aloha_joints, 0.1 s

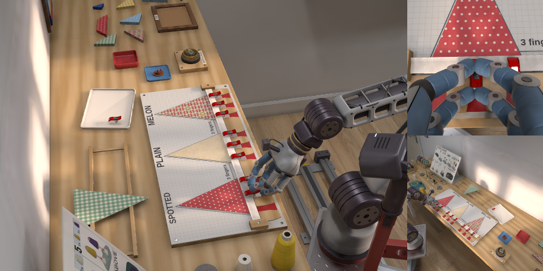R joints -34 -37 138 -2 44 93, 556 163 46, 49 30 -82, 53 -85 0, 0, tips 18 -6 147, 18 6 147, -18 5 147, -18 -7 147. Torso joints 91. Base. Camera 364 1131 1074, 25 -71 -66, -94 -34 1
[-0.593, -0.640, 2.406, -0.032, 0.760, 1.618, 0.00, 0.018, -0.006, 0.147, 0.018, 0.006, 0.147, -0.018, 0.005, 0.147, -0.018, -0.007, 0.147, 0.091, 0.000, 0.000, 0.000]

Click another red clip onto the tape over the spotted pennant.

[-0.590, -0.625, 2.400, -0.030, 0.751, 1.615, 0.00, 0.018, -0.001, 0.145, 0.018, -0.001, 0.145, -0.018, -0.002, 0.144, -0.018, -0.002, 0.144, 0.091, 0.000, 0.000, 0.000]
